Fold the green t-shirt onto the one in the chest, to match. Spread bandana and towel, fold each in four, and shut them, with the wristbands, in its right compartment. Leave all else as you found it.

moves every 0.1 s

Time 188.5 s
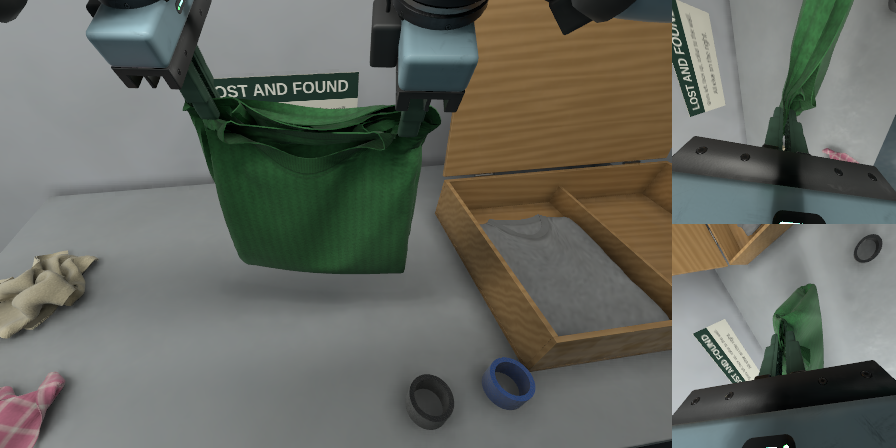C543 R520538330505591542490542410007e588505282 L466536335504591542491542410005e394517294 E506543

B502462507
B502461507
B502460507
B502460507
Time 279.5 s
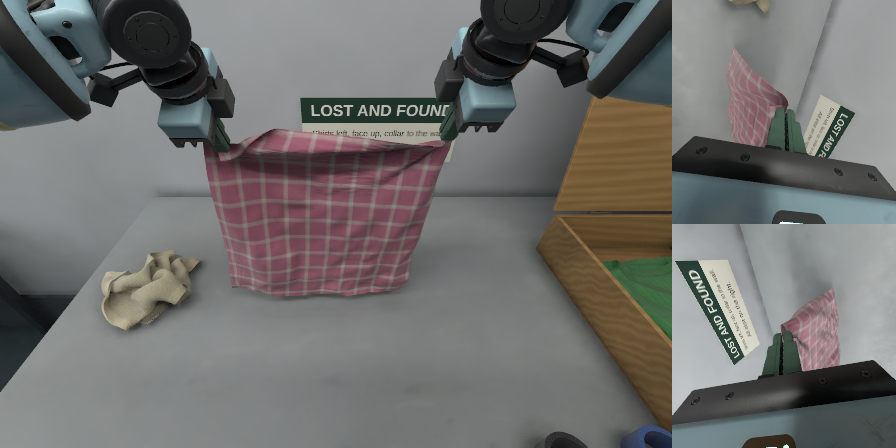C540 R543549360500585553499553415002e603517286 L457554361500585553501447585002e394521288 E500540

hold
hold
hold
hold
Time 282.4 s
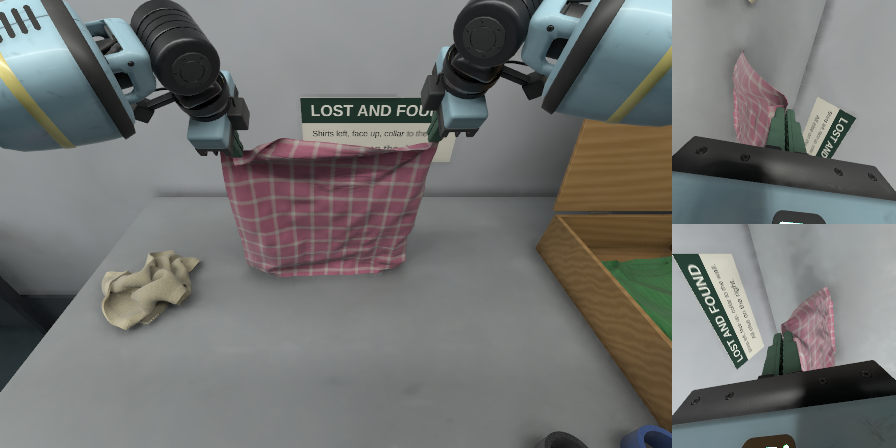C540 R543557374500583555500555417002e598523291 L458565374500584555501445584002e400527293 E500540

R500514495499500500500 L500517497498500500500
R500515496498500500500 L500518496
R500514495 L500516495499500500500
R501515490498500500500 L499516491498500500500
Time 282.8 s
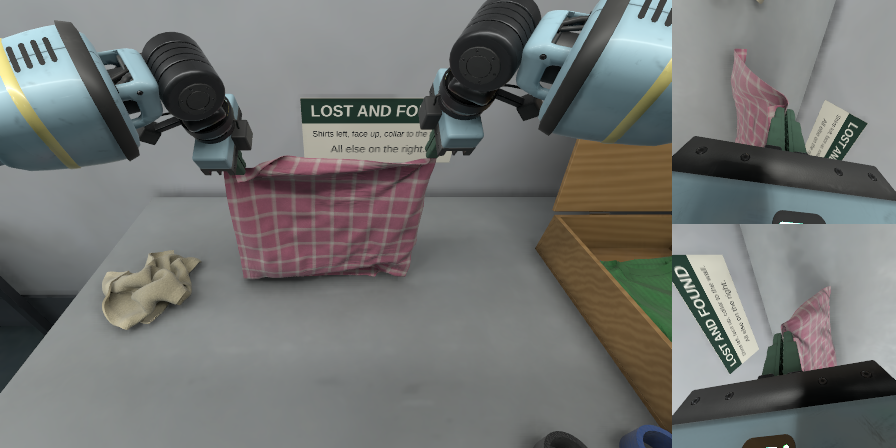C540 R543564372500585553500553415002e599525291 L458572373500585553501447585002e398531293 E500540

R501518484498500500500e509502496 L500516486497500500500
R501519481497500500500 L500516483497500500500
R500518481497500500500 L500516483497499500500
R500518482497500500500 L500516484497500500500
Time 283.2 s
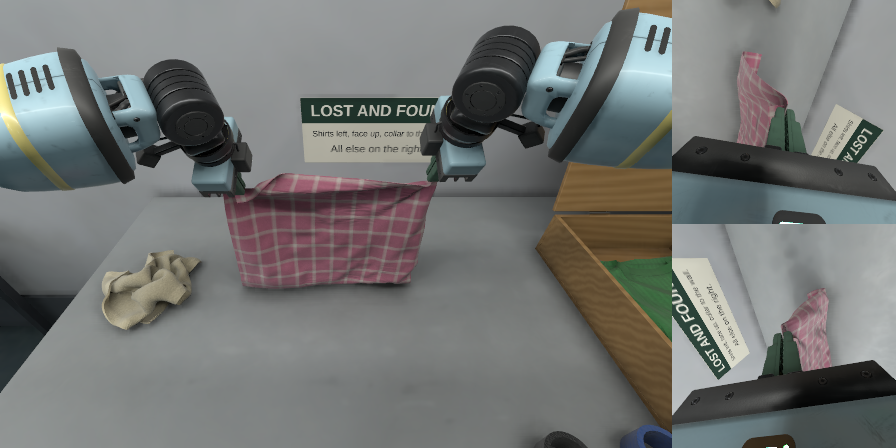C540 R543571364500587550500550413002e603527289 L457579366500587549500451587002e395533292 E500540

R500519482497500500500 L500517484497500500500
R501518482497500500500 L500517484497500500500e494503497
R501518481497500500500 L501516483497500500500
R501520480496500500500 L501517482497500500500
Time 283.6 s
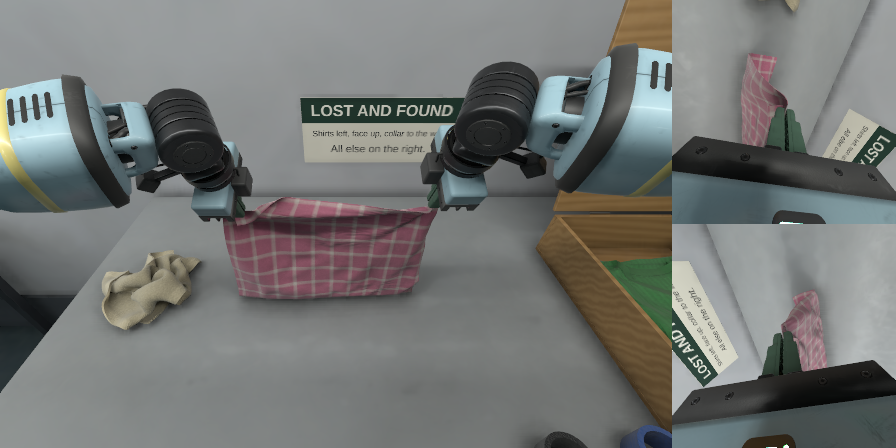C540 R543580356500589546500546411002e607530288 L458586359500589546500454589002e393535291 E500540

R500522479496500500500 L500519481497500500500
R500523478497500500500 L499520480497500500500
R500523477497500500500 L500520480496500500500
R501523477496500500500e505504497 L500520480496500500500
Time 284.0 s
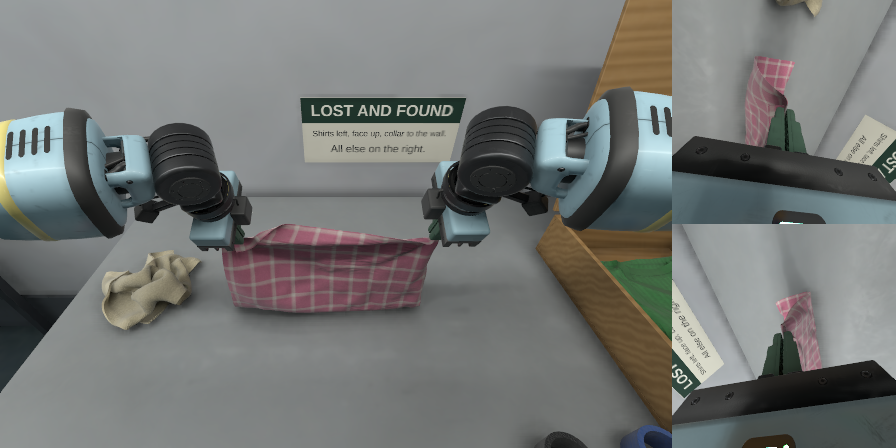C540 R543590346500591542500542409002e610534287 L457595350500591541501459591002e390539290 E500540

R501522478496500500500e505505497 L500521480496500500500
R500522478496500500500 L500520480496500500500
R500523477496500500500 L500520480497500500500
R500522477496500500500 L500520480497500500500
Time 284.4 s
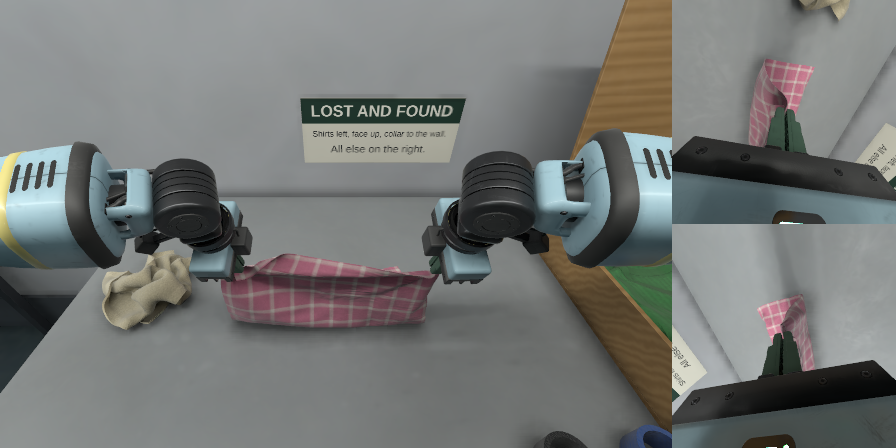C540 R543600337500593536500536407002e613538286 L457604341500593536501464593002e388543289 E500540

R500522477496500500500 L501520480496500500500
R501523478497500500500 L501520480496500500500e497506499
R501523478497500500500e503508499 L500520480497500500500e497505498
R500522478496500500500 L500520480497500500500
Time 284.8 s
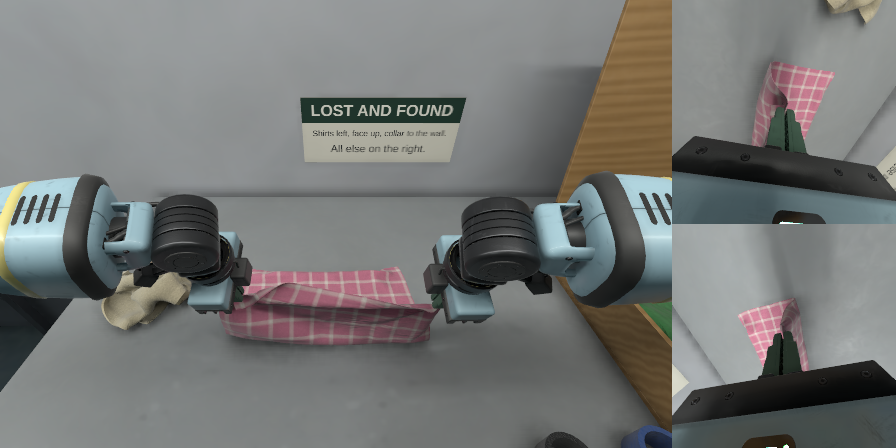C540 R543610326500595532500532405002e614542284 L457613332500595531501469595002e386545287 E500540

R500521478496500500500 L500519480496500500500
R500524477496500500500 L500521479496500500500
R500522478497500500500 L500520480496500500500
R501521478497500500500 L500519481497500500500
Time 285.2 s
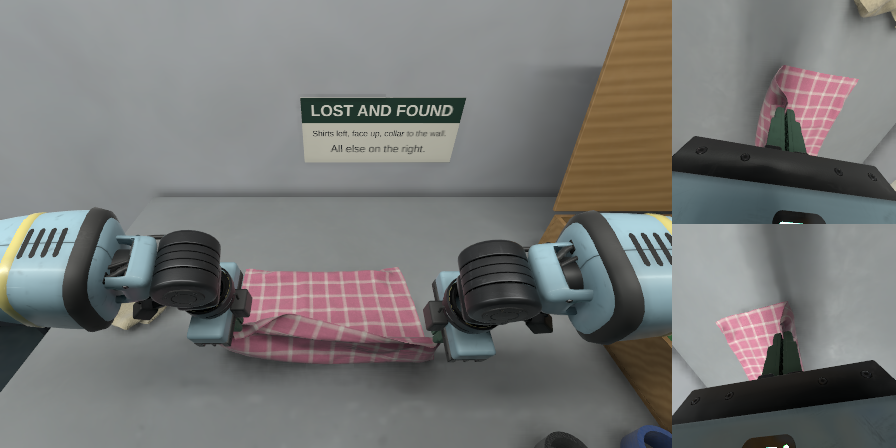C540 R543618318500596527500527404002e615547284 L457621324500596527501473596002e385550287 E500540

R501520479497500500500 L500518482498500500500
R500520480497500500500 L500517482497500500500
R500520481 L500517482497500500500
R500519481498500500500 L500518483498500500500
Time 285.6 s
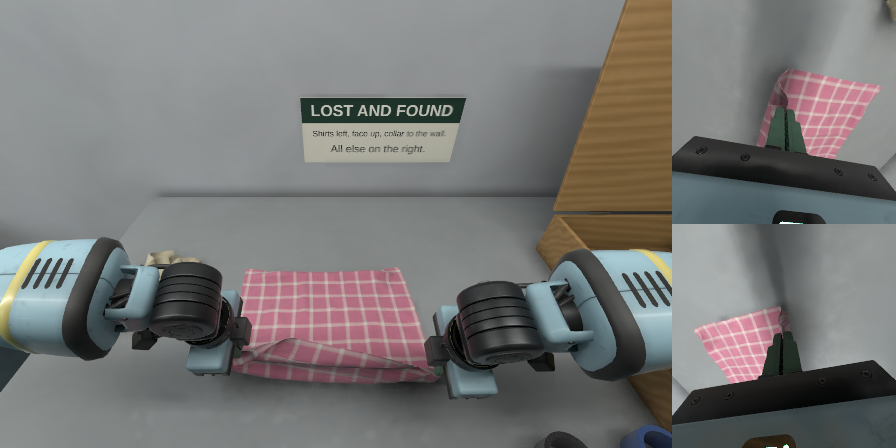C540 R543628308500597523500523403002e616552284 L457629315500597522501478597002e384554286 E500540

R500519480497500500500e498509500 L500518482498500500500
R500520480497500500500 L500517482497500500500
R500519481498500500500 L500517483
R500516482498500500500 L500514484498500500500e501506500
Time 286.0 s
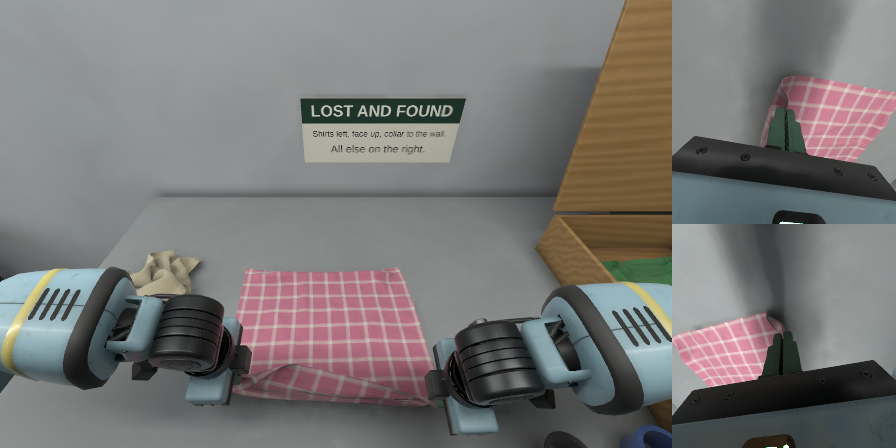C540 R543636300500598520500520402002e615557283 L457636309500598520500480598002e384559285 E500540

R500511485498500500500 L500509486
R500509486 L500507487498500500500
R500508485499500500500 L500508486
R500509485498500500500 L500508486499500500500
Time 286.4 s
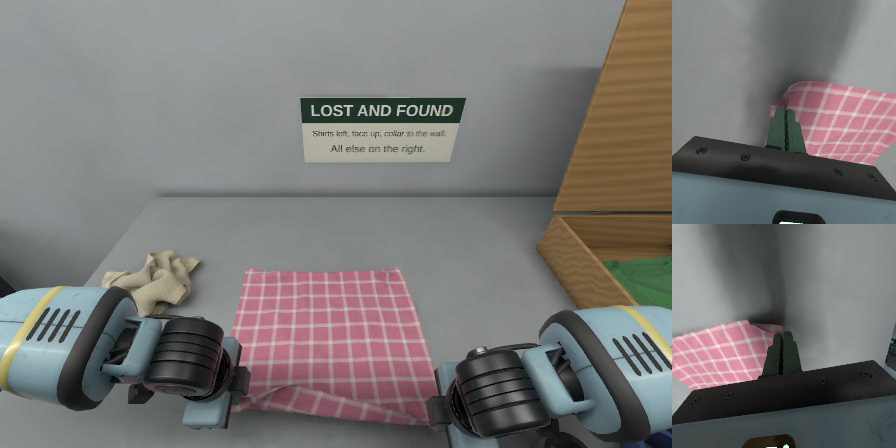C540 R543641292500598518500518402002e615561283 L457641301500599517500483599002e384561285 E500540

R500509486 L500508486498500500500
R500509485498500500500 L500508487
R501508485 L500508487499500500500
R501509485499500500500 L500508486499500500500
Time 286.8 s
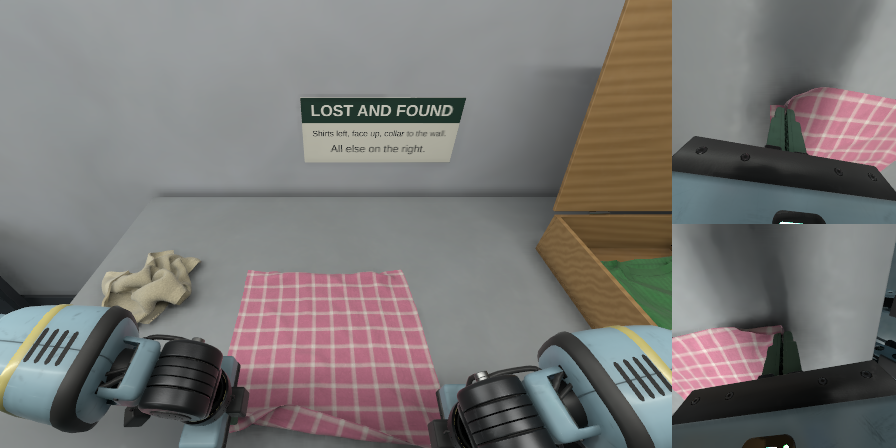C540 R543645286500599515500515401002e615565282 L457644296500599515500485599002e384564284 E500540

R500508487499500500500e498505500 L500507487498500500500
R500505492 L500504492
R500502498499500500500
hold
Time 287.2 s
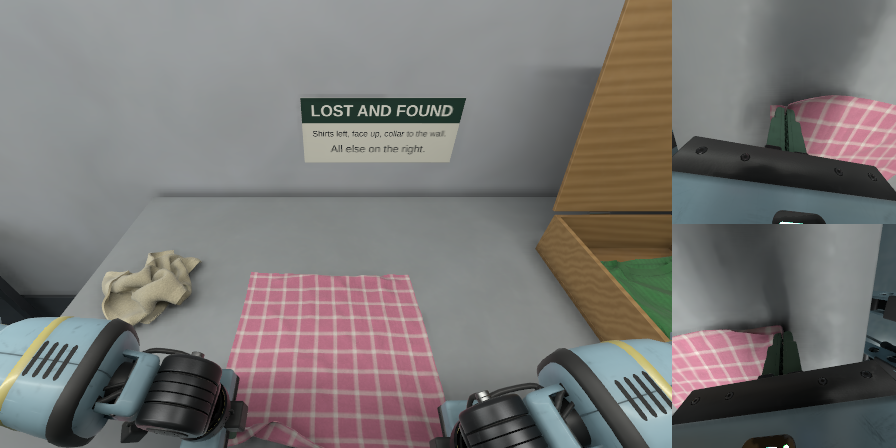C540 R543648282500599514500514401002e615566282 L457647292500599514501486599002e384566283 E500540

hold
hold
hold
L500500500
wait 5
R499500499499501500516 L500502500500500500516
R499501498498501500500 L499504499499500501500
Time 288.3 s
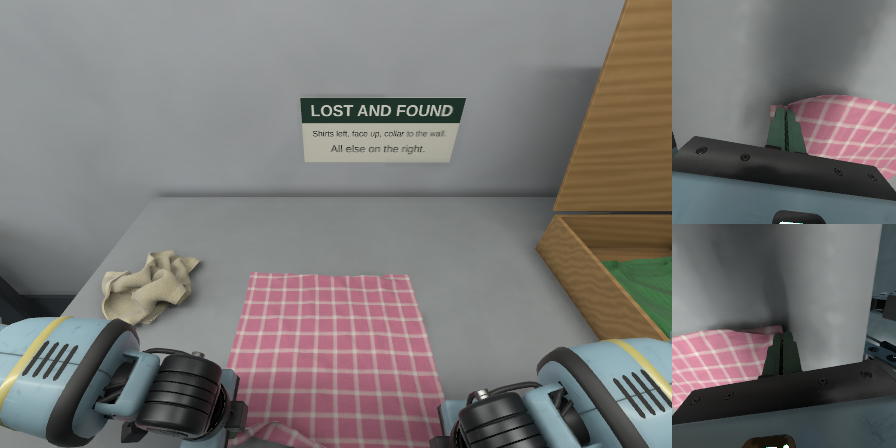C540 R543648282500599513499513401004e615566282 L457647292500599514501486599006e384566283 E500540

R499502498498500500500 L499503498498500501500
R500501497498500500500 L500501496497500500500
R500500495497500500500 L500500491497500499500
R501500492496500500500 L499500486497500500500
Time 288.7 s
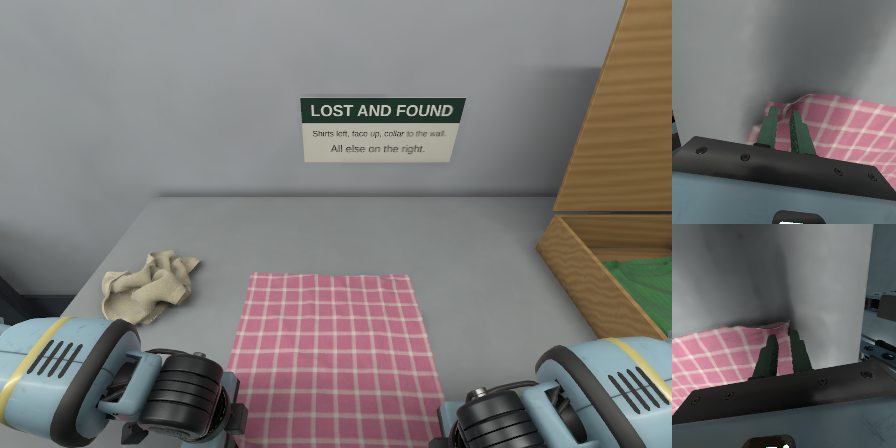C540 R543648280500600510499510400018e614566282 L457648290500600510501490600018e384566283 E500540

R501500491495500500500 L498501484497500500500
R501501491495500500500 L498501484496500500500
R502500491495500500500 L498500483496500500500e499499499
R502500491495500500500 L498500483497500500500
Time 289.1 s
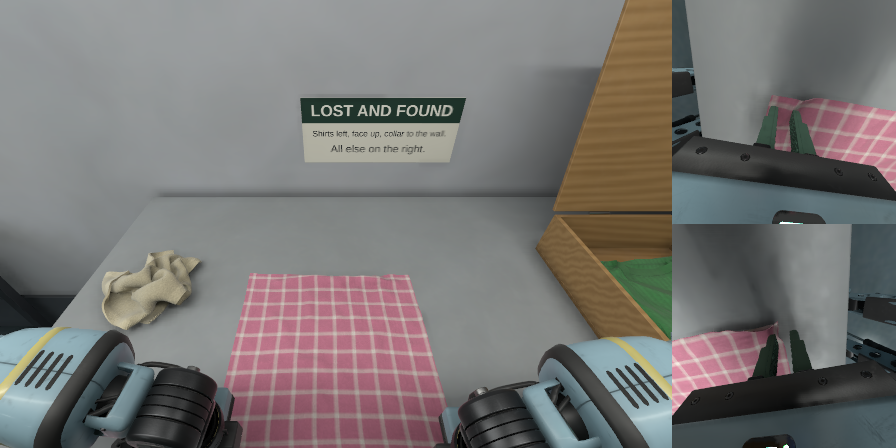C540 R543648277500600504499504400018e615566281 L456648284500600505501495600018e383567282 E500540

R501500491496500500500 L499500484497500500500
R501499492496500500532 L498499484496500500532
R501490495 L497490490
R501480500 L496480496
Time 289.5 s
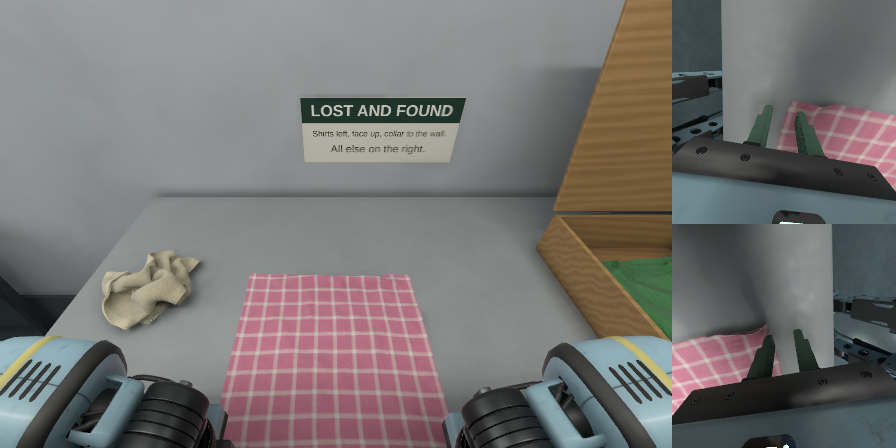C540 R544648273500600497499497400028e616566281 L455647277500600500501500600032e382567281 E500540

R501476502 L496476499
R500476502501500499500 L496476499
R500477502e501484503 L496476499
R500478502e502484502 L496478500
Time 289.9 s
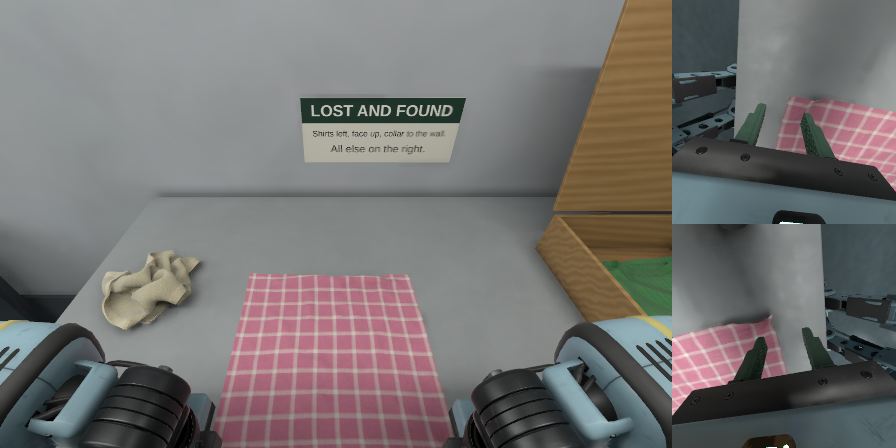C540 R544637274500600498499498400050e617559281 L453637276500600500501500600050e378561279 E500540

R501486501e502490500 L497486500
R501496500500500500500
hold
hold
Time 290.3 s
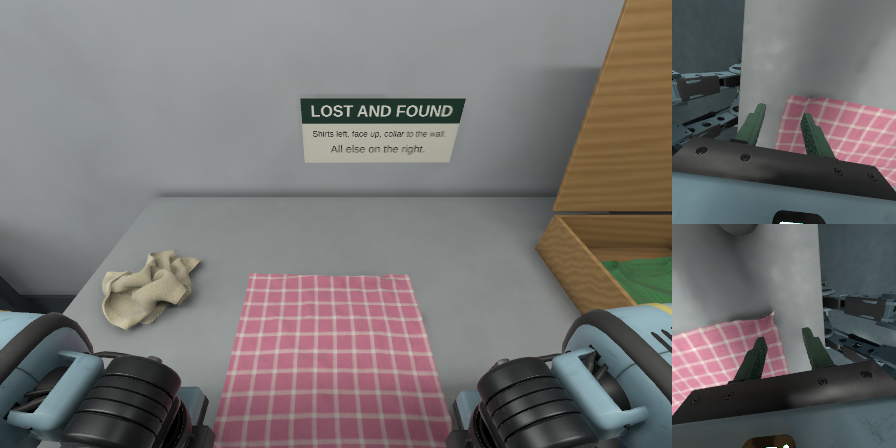C540 R544633275500600498499498400050e618557281 L452632276500600500501500600050e377559279 E500540

R500511505502500500494 L503511504501500500494
R501522509504499500500 L506521507502500500500
R502526510504499500500 L507525508502500500500
R501525510504500500500 L506524507503500500500e510512506
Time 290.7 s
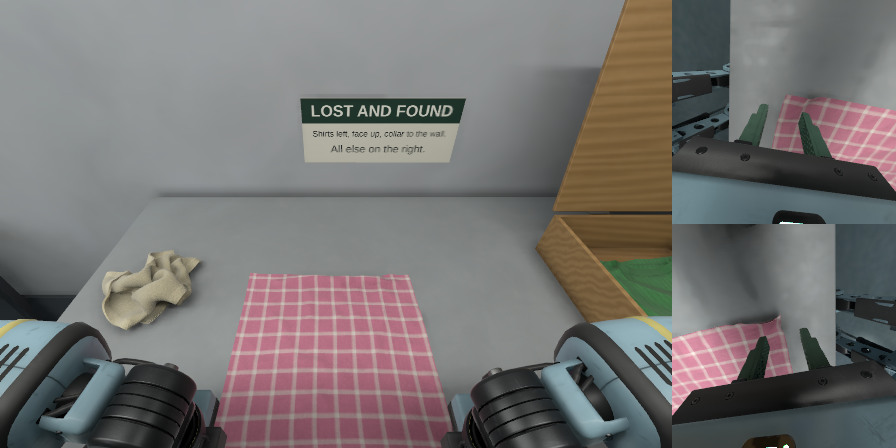C540 R544640278500600503500503400044e617561281 L454639279500600502501498600044e380563281 E500540

R500525507 L503524504e507511504
R500523502 L501522501
R500515500500500501500 L500515500
R500508500 L500508500
